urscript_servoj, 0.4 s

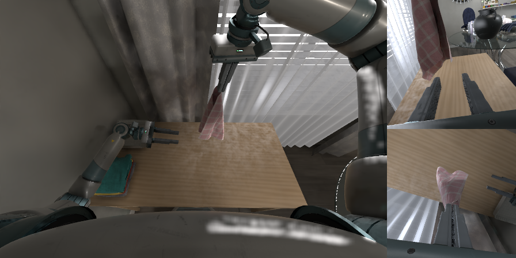R joints 99 33 -74 119 98 -100 -103, 523 -102 1296, 15 7 -99, -17 98 5, 2. L joints 9 32 -18 106 -77 70 -70, 483 89 1016, 3 -97 -25, -100 -3 0, 44. Torso joints 877. Base. Head 0 54. Camera 128 0 1592, 58 0 -82, 0 -100 0
servoj([1.7285, 0.5718, -1.2931, 2.0704, 1.7099, -1.7400, -1.7892]) # right
rq_move(251) # right
servoj([0.1613, 0.5548, -0.3078, 1.8540, -1.3523, 1.2175, -1.2140]) # left
rq_move(167) # left
set_torso([0.877])
set_base([0.000, 0.000, 0.0000])
set_head([-0.0023, 0.9507])

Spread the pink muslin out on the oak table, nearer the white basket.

rq_move(252) # right
servoj([0.1993, 0.5286, -0.3455, 1.8520, -1.3737, 1.2206, -1.1868]) # left
rq_move(177) # left
set_base([0.000, 0.000, -0.0003])
